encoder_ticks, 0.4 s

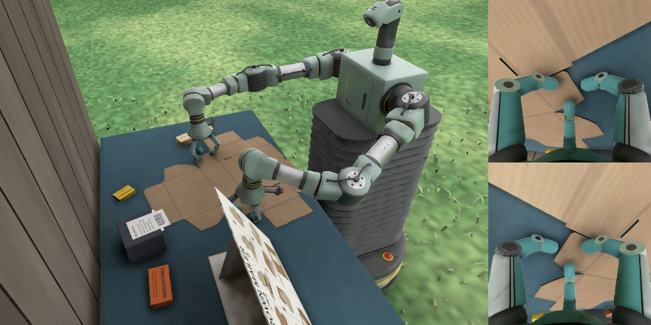R joints 85 13 -85 33 -117 104 66, 671 -160 4, -3 20 -98, -17 96 20, 40, tips 0 -28 132, 24 14 132, -24 14 133. L joints 71 30 -60 72 -144 117 97, 608 198 4, 4 -20 -98, -17 97 -20, 39, tips 0 27 131, 24 -13 132, -24 -14 132. Torso joints 251. Base. Camera 866 1004 853, -24 -76 -61, -95 32 -3
3018,2198,1085,2419,714,3232,2799,40,0,-28,132,24,14,132,-24,14,133,2855,2393,1371,2872,414,3377,3152,39,0,27,131,24,-13,132,-24,-14,132,251,0,0,2048

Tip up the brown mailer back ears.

3018,2193,1086,2422,715,3232,2808,40,0,-28,132,24,14,132,-25,14,132,2855,2383,1371,2866,414,3375,3155,40,0,28,133,25,-14,132,-25,-14,132,251,0,0,2048
